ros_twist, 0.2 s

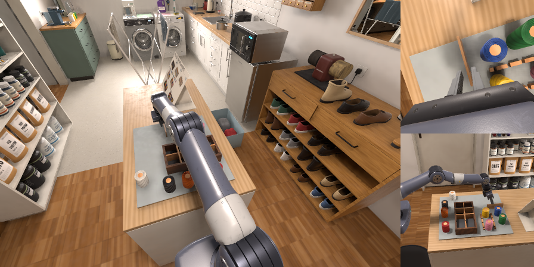R 801 114 87, 33 0 -94, 1 -100 0, 22. Base. Camera 21 130 749, 68 -21 -70, -29 -96 0

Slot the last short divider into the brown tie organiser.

twist: {linear: {x: -0.005, y: -0.004, z: -0.068}, angular: {x: 0.00, y: 0.00, z: 0.00}}
gripper: {position: 0.022}
cmd_vel: {linear: {x: 0.000, y: 0.000}, angular: {z: 0.00}}
